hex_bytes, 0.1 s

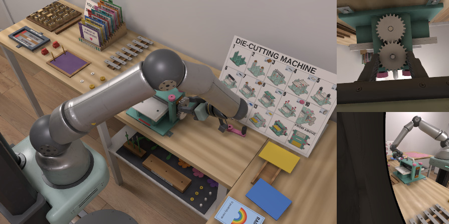R 24 874 825, -70 46 55, -62 0 -78, 50. Camera 981, -4 74 67, 100 5 0

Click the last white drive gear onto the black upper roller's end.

7FF803806800800800A2C
